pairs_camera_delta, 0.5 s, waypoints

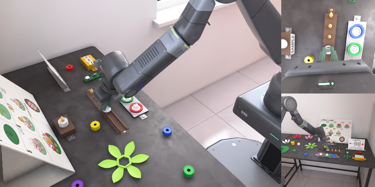R -125 43 925, -24 54 80, 72 -45 52, 14. Camera 668, 0 -76 -65

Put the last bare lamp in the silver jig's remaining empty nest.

position x=+10 y=-48 z=+25 rotation rx=+0.0 ry=-0.1 rz=+0.1 grip=-10
